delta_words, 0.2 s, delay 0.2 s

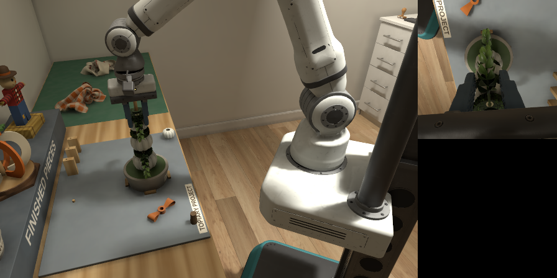R -197 409 711, -2 100 7, -97 0 -26, 30. Base. Camera 668, -1 55 83, 100 2 0

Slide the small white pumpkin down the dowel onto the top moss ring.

R up 10 tipaway 0 open 26
